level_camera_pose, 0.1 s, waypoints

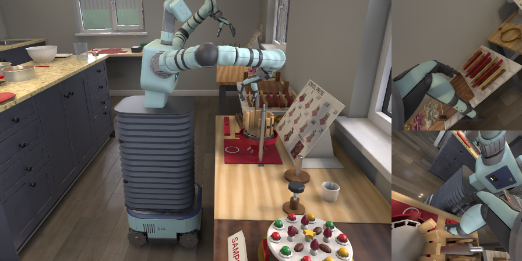R 220 396 1295, -2 100 2, -88 -3 47, 29, tips 12 19 104, 18 61 105, 3 60 105. L 188 200 2043, 0 100 0, -100 0 6, 81, tips 13 10 103, 18 -89 104, 3 -90 105. Base. Camera 629, -1 39 92, 100 2 0
R555599574498600502412497547029t500500500i500500500m500500500 L547550761500600500400500506081t500500500i500500500m500500500 B500500500

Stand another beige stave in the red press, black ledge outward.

R560601598498600501402498522031t500499501m500501500
